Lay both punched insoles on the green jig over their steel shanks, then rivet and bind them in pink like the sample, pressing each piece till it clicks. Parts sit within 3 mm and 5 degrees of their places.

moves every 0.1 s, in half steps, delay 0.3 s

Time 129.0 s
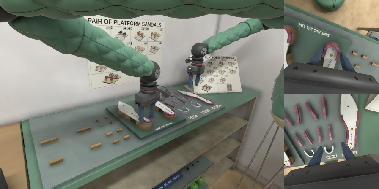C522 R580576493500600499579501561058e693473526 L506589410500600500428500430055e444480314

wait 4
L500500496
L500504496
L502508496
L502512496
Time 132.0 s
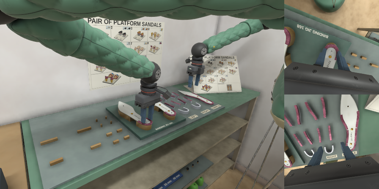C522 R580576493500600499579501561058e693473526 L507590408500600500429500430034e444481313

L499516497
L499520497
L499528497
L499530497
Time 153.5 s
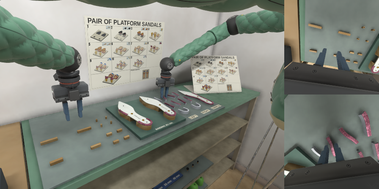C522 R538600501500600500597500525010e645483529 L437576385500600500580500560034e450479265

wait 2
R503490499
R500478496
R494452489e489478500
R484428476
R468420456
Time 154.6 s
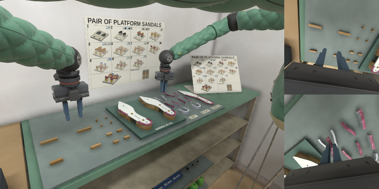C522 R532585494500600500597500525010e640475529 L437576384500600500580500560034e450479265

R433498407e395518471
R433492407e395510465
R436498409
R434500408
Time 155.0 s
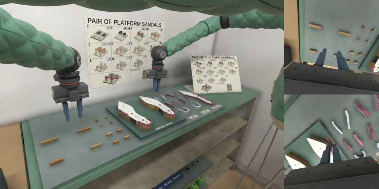C522 R518581475501600500597499525010e620475524 L437576384500600500580500560034e450479265

R434496410
R440500415
R447504424e416520452
R460514445e434522460
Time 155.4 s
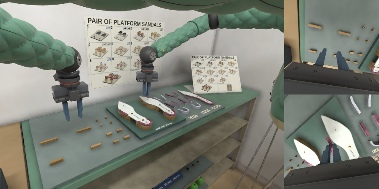C522 R502581455501600500597499525010e599477516 L437576385500600500580500560034e450479265

R474526463e454526470
R488532482e470534479
R497528492e480530485
R501516498
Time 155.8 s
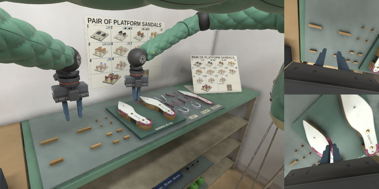C522 R491583441501600500597499525010e586480508 L437576385500600500580500560034e450479265

hold
hold
hold
hold
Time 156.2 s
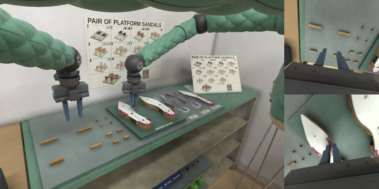C522 R490589439500600500597500525010e585483507 L437576385500600500580500560034e450479265

R504498502
hold
hold
hold
hold
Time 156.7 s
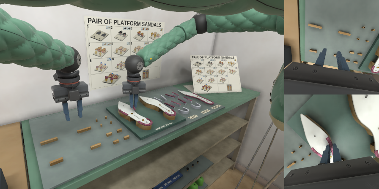C522 R490589439500600500597500525010e585483507 L437576385500600500580500560034e450479265

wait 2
R504500500
R504502500
R504508500
R504510502
R502510501
R503504499
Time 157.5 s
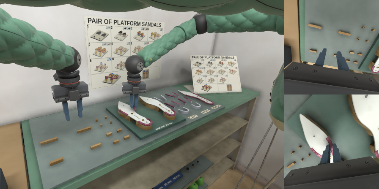C522 R490590439500600500597500525010e585484507 L437576385500600500580500560034e450479265

R503500499
hold
R503498499
hold
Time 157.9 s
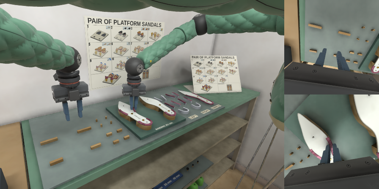C522 R490592439500600500597500525010e584485507 L437576385500600500580500560034e450479265

hold
R502496501
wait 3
R503498499502498501510
R503498499502498501507
R503496499500500500500
hold
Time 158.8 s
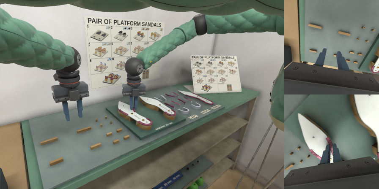C522 R490592439500600500597500526010e584485507 L437576385500600500580500560034e450479265

R504496502
R504492502
R503486499
R503488499
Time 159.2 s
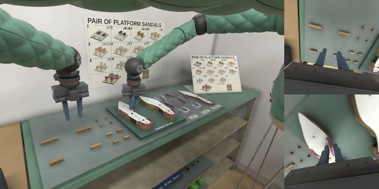C522 R490592439500600500597500526017e584485507 L437576385500600500580500560034e450479265

hold
R502496501500500500483
hold
hold
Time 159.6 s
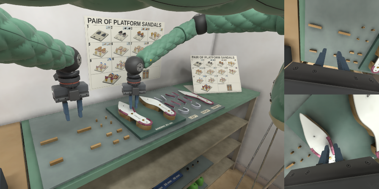C522 R490590439500600500597500526017e584484507 L437576385500600500580500560034e450479265

hold
hold
R504500500
R504506500
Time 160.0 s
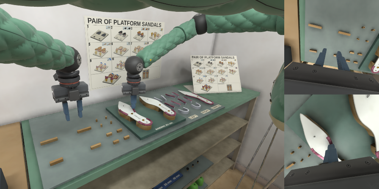C522 R490590439500600500597500526000e584484507 L437576385500600500580500560034e450479265

R503514499
R503520499
R502524501
R502530501
hold
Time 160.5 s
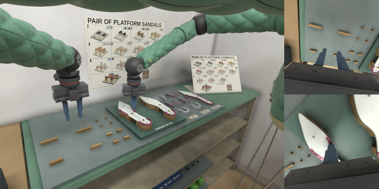C522 R490591439500600500597500526000e584485507 L437576385500600500580500560034e450479265

R502530501
hold
hold
hold
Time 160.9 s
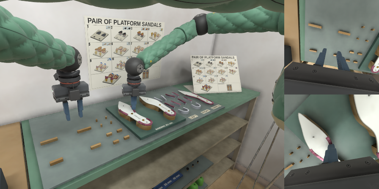C522 R490592439500600501597500526000e584485506 L437576384500600500580500560034e450480266

R502520501
R502506501
R504484502499500502500
R509464504
R524460510499494502500
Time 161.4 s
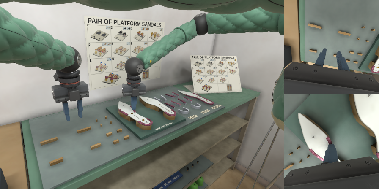C522 R490592439501600500597499526000e584485506 L437576385500600500580500560034e450480266

R543472522499490502523
R563488537499484502500e545490527
R580496548500480500500
R590498559500476500500
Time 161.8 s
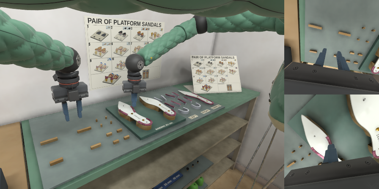C522 R493587441500600500596500529000e590481510 L437576385500600500580500560034e450479265

R596502561500474500500
R598498562500474500500
R600498561501474498500e589490535
R600498561501474498500e590488529
